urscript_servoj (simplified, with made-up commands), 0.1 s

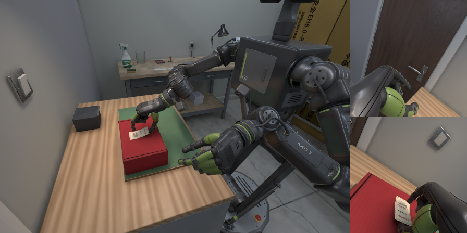R joints 65 14 -73 96 13 -92 77, 572 -4 103, 29 -3 -96, 95 -13 30, 30, tips 16 16 123, 15 79 125, 6 43 68, -10 40 61, -22 40 55. L joints 14 49 -18 138 -2 -74 120, 502 264 202, 80 -40 -45, -52 -84 -17, 17, tips 15 -25 124, 15 -69 126, 6 -43 74, -10 -40 66, -21 -39 59. Torso joints 450. Base. Camera 622 529 502, -27 -79 -54, -95 32 2
right: servoj([1.1376, 0.2363, -1.2748, 1.6806, 0.2203, -1.6136, 1.3442])
right: rq_move(176)
right: set_thumb([0.016, 0.016, 0.123])
right: set_index([0.015, 0.079, 0.125])
right: set_middle([0.006, 0.043, 0.068])
right: set_ring([-0.010, 0.040, 0.061])
right: set_little([-0.022, 0.040, 0.055])
left: servoj([0.2404, 0.8571, -0.3064, 2.4040, -0.0349, -1.2961, 2.0907])
left: rq_move(211)
left: set_thumb([0.015, -0.025, 0.124])
left: set_index([0.015, -0.069, 0.126])
left: set_middle([0.006, -0.043, 0.074])
left: set_ring([-0.010, -0.040, 0.066])
left: set_little([-0.021, -0.039, 0.059])
set_torso([0.450])
set_base([0.000, 0.000, 0.0000])

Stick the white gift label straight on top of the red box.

right: servoj([1.1333, 0.2355, -1.2791, 1.6810, 0.2190, -1.6127, 1.3466])
right: rq_move(116)
right: set_thumb([0.016, -0.006, 0.121])
right: set_index([0.016, 0.080, 0.126])
right: set_middle([0.006, 0.043, 0.074])
right: set_ring([-0.010, 0.040, 0.063])
right: set_little([-0.021, 0.038, 0.058])
left: servoj([0.2407, 0.8574, -0.3063, 2.4030, -0.0344, -1.2955, 2.0905])
left: set_index([0.015, -0.069, 0.125])
left: set_middle([0.006, -0.043, 0.073])
left: set_ring([-0.010, -0.040, 0.065])
left: set_little([-0.022, -0.039, 0.059])
set_base([0.000, 0.000, 0.0002])
